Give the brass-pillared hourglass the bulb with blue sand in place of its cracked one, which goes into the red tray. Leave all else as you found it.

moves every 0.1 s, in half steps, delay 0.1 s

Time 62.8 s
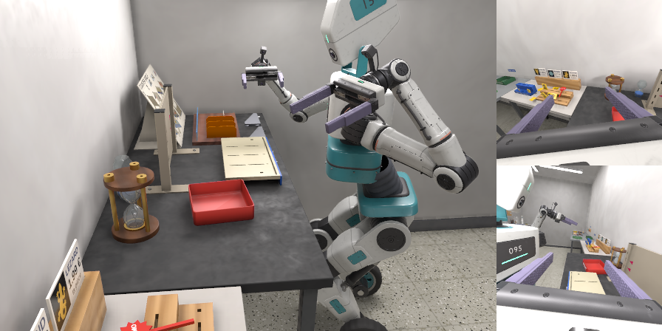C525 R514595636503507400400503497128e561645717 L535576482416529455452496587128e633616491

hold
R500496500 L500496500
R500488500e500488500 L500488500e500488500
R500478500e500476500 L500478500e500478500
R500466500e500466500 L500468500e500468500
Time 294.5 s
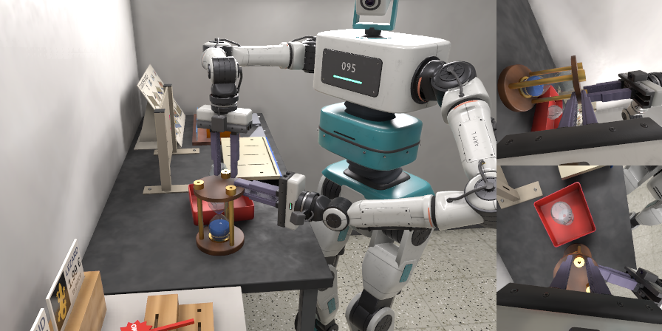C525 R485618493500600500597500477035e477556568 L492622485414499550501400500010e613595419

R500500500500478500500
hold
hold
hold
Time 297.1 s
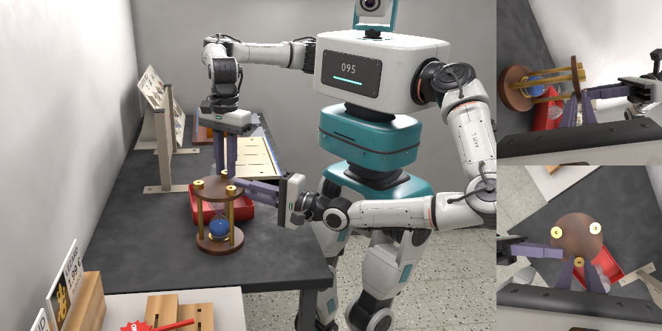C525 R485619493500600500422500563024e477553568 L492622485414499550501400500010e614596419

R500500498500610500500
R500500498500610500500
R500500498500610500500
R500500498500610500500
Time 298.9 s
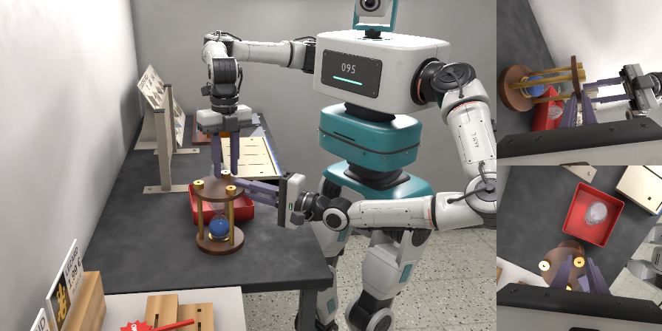C525 R486619493500600500586500552035e477551568 L492622485414499550501400500010e614596419

R500500500500390500500
R500502500500390500500
R500500500500390500500
R500500500500390500500
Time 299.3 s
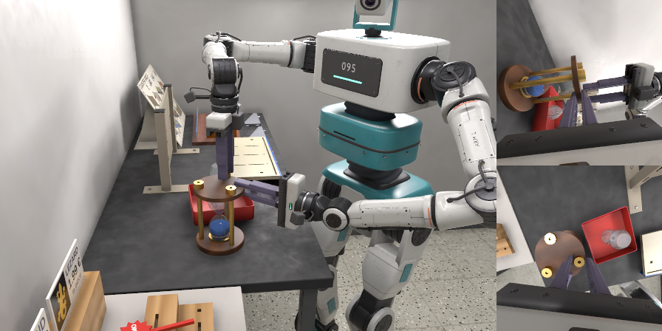C525 R485619493500600500519500598035e477552568 L492622485414499550501400500010e613595419

R500500500500390500500
R500500500500392500500
R500500500500392500500
R498500500500390500500
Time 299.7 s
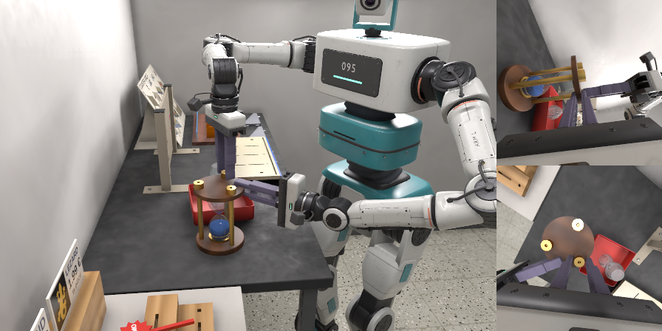C525 R486619493500600500441500580035e477553568 L492622485414499550501400500010e613595419

R498500500500390498500
R500500500500390498500
R502500500500390500500
R500500500500390500500
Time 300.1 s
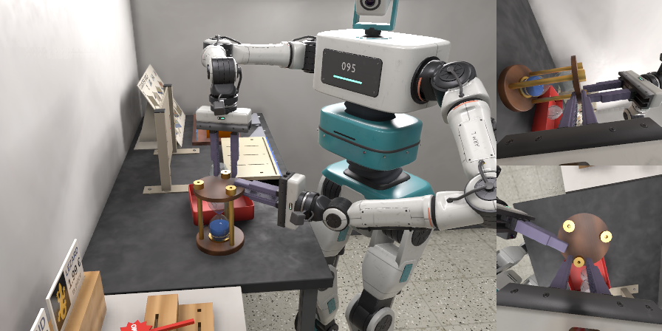C525 R485619493500600500401500510035e477554568 L492622485414499550501400500010e613595419

R500500500500390500500e500494502
R500500500500390500500
R500500500500390500500
R500500500500390500500
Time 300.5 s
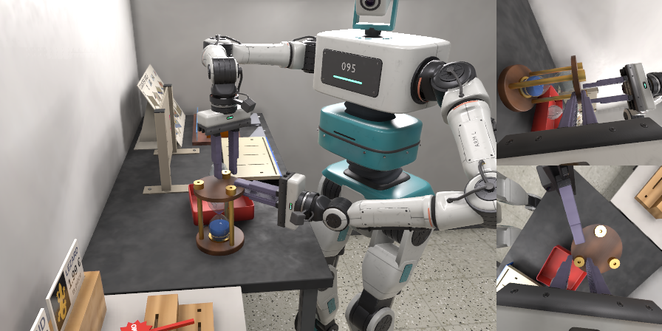C525 R485619493500600500426500433035e477554568 L492622485414499550501400500010e613595419

R500500500500390500500
R500500500500390500500
R500500500500390500500
R500500500500390500500
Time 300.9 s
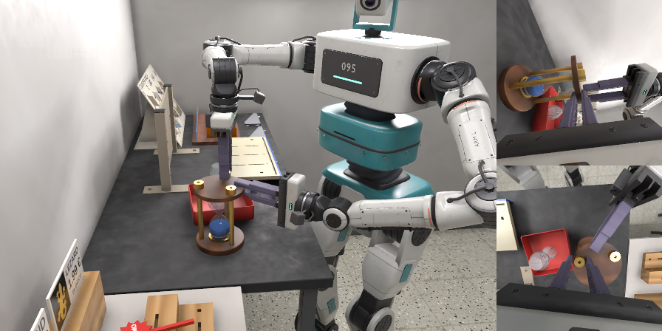C525 R485619493500600500500500400035e477555568 L492622485414499550501400500010e613595419

R500500500500390500500
R500500500500390500500
R500500500500392500500
R500500500500392500500
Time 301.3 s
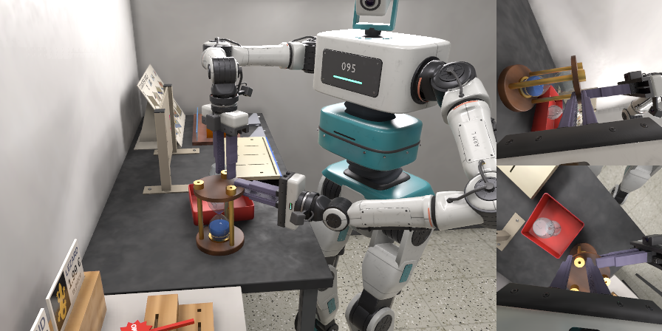C525 R485619493500600499574500433035e477556568 L492622485414499550501400500010e613595419

R500500500500398500500
R500502500500436500500
hold
R500500500
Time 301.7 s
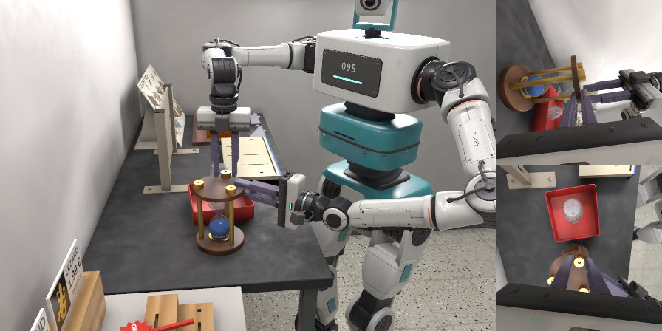C525 R485619493500600499600500495035e476557568 L492622485414499550501400500010e613595419

R500500500500500502465
hold
hold
hold
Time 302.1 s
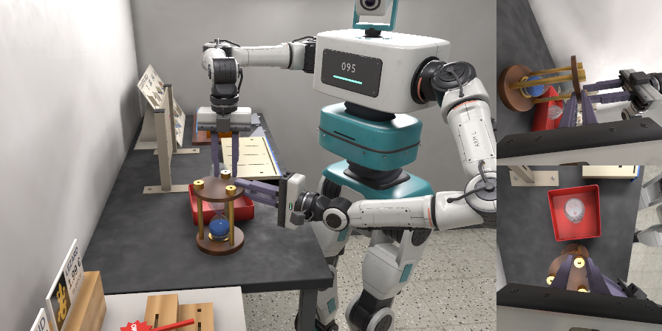C525 R485619493500600500600500496035e476556568 L492622485414499550501400500010e613595419

hold
hold
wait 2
R500500500500546500500
R500500500500594500500e500494500
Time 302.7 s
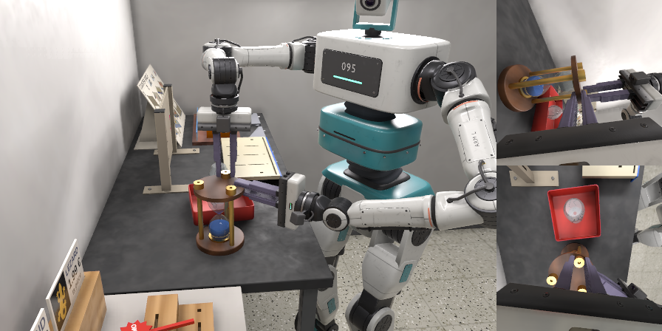C525 R485619493500600500600500491024e476556568 L492622485414499550501400500010e613595419

R498500500500610500500
R498500500500610498500
R498500500500610500500
R498500500500610500500
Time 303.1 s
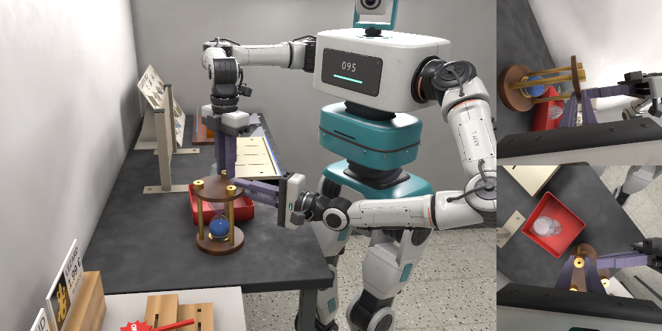C525 R486619493499600500561500421024e477556568 L492622485414499550501400500010e613595419

R498500500500610498500
R498500500500610500500e500492502
R498500502500610500500
R498500502500610500500
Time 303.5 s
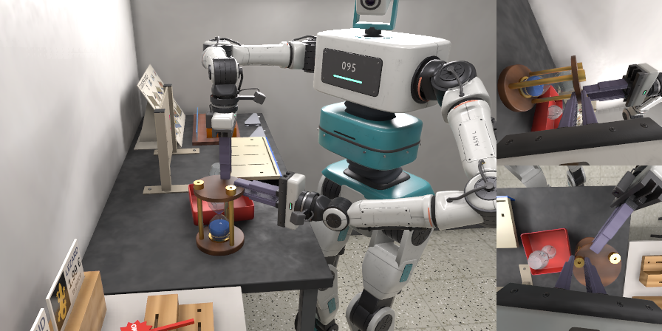C525 R486619493500600500483500401024e477555568 L492622485414499550501400500010e613595419

R498500502500610500500
R498500502500610500500
R498500502500610500500
R498500502500610500500
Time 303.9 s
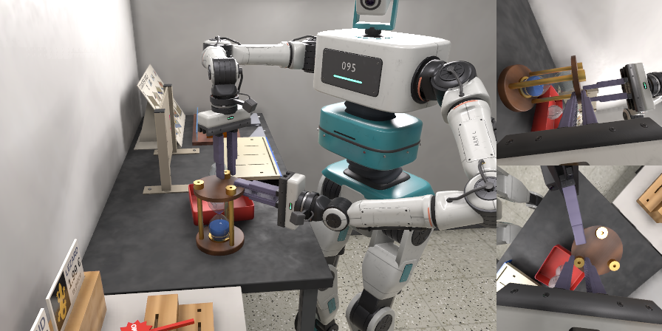C525 R486619493500600500416500446024e477555568 L492622485414499551501400500010e613595419

R498500502500610500500
R498500502500610500500e500490502
R498500502500610500500
R500500502500610500500
